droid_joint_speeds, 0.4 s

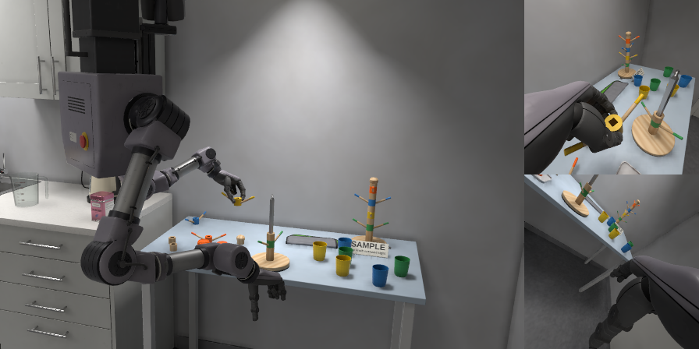R joints -37 13 120 2 -37 -5, 303 -328 914, 17 -17 -97, 97 22 13, 96, tips 15 -12 123, 26 105 124, 5 106 125, -11 40 66, -27 37 59. L joints 26 11 84 35 -72 11, 629 247 1041, 0 -50 -87, -100 -2 1, 26, tips 15 -26 124, 22 -67 126, 5 -67 125, -12 -43 56, -28 -40 50. Torso joints 616. Base. Camera -505 -1228 1568, 63 74 -22, 76 -65 3

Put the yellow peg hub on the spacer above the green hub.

[0.00, 0.00, 0.00, 0.00, 0.00, 0.00, 0.00, 0.000, 0.000, 0.000, 0.000, 0.000, 0.000, 0.000, 0.000, 0.000, 0.000, 0.000, 0.000, 0.000, 0.000, 0.000, 0.40, -0.41, -0.11, -0.34, -0.34, -0.07, 0.88, 0.000, 0.000, 0.000, 0.000, 0.000, 0.000, 0.000, 0.000, 0.000, 0.000, 0.000, 0.000, 0.000, 0.000, 0.000, 0.000, 0.000, 0.000, 0.000]
